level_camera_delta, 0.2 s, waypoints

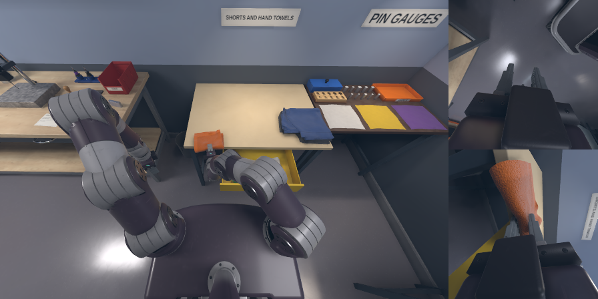R -89 779 535, -17 28 95, -4 -96 27, 24. L -362 697 353, 0 100 1, 50 1 -87, 40. Base. Head 0 56. Camera 1594, 0 83 56, 100 0 0

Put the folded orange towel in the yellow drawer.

R500502498500500500490 L500500500 B500500500
